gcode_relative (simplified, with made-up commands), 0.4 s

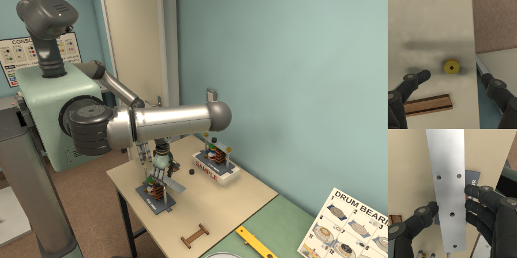R 352 -87 165, -2 -3 -100, -97 -24 2, 35, tips 0 -28 145, 23 25 147, 0 25 147, -23 25 146. L 421 281 52, 0 1 -100, 23 97 1, 72, tips 0 50 145, 23 -102 129, 0 -39 147, -23 -102 129. Base. Camera -56 -811 939, 53 66 -53, 78 -62 0

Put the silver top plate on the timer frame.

T1 G91 G1 X26.0 Y68.6 Z0.0 A-1.3 B0.2 C-10.2 S20.5
T2 G91 G1 X-0.1 Y0.5 Z-0.1 A0.0 B0.0 C0.0 S54.9
T2 M100 (thumb) 0.0 -7.1 0.1
T2 M100 (middle) 0.0 2.4 0.0
